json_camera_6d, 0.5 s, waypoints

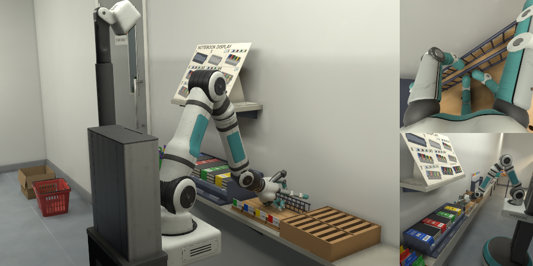R 337 266 1704, 72 42 55, -43 89 -13, 23, tips 0 -19 132, 113 -37 129, 11 16 132, -11 15 132, -113 -37 129. Base. Camera 637, -2 -98 -19
{"arm": {"position": [0.337, 0.266, 1.704], "rotation": [0.547, 0.148, -0.824, -0.431, 0.893, -0.126], "gripper": 0.023, "thumb": [0.000, -0.019, 0.132], "index": [0.113, -0.037, 0.129], "middle": [0.011, 0.016, 0.132], "ring": [-0.011, 0.015, 0.132], "little": [-0.113, -0.037, 0.129]}, "base": [0.000, 0.000, 0.000]}

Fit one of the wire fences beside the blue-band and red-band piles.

{"arm": {"position": [0.337, 0.266, 1.704], "rotation": [0.547, 0.148, -0.824, -0.432, 0.893, -0.127], "gripper": 0.008, "thumb": [0.000, -0.010, 0.132], "index": [0.112, -0.037, 0.129], "middle": [0.007, 0.009, 0.133], "ring": [-0.007, 0.009, 0.132], "little": [-0.113, -0.037, 0.129]}, "base": [0.000, 0.000, 0.000]}
